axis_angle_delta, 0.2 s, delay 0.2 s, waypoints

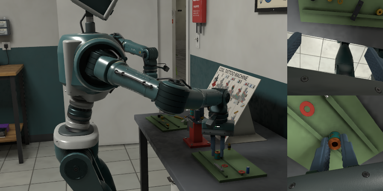R 450 -275 885, 0 0 -100, -89 45 0, 19. L 314 252 990, -1 0 -100, -1 -100 0, 110. Base. Camera -25 -1442 1379, 17 96 -22, 98 -18 -3

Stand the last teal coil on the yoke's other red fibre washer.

right position: -0.1 1.2 3.0; gripper: 1.5
left position: 0.0 0.0 0.0; rotation: 0.07 -0.65 0.75 0.7
base: 0.0 0.0 0.0
